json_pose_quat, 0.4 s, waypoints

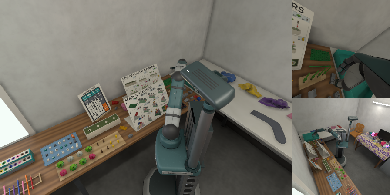R -58 -721 223, 0 0 -100, -18 -98 0, 23, tips 15 28 124, 24 66 125, 6 66 125. Base. Camera 151 690 1192, 6 -75 -66, -100 -6 -3
{"arm": {"position": [-0.058, -0.721, 0.223], "rotation": [0.000, 0.996, -0.091, 0.000], "gripper": 0.023, "thumb": [0.015, 0.028, 0.124], "index": [0.024, 0.066, 0.125], "middle": [0.006, 0.066, 0.125]}, "base": [0.000, 0.000, 0.000]}

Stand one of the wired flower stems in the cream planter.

{"arm": {"position": [-0.049, -0.781, 0.174], "rotation": [-0.001, 0.997, -0.078, -0.001], "index": [0.024, 0.065, 0.126], "middle": [0.006, 0.066, 0.126]}}
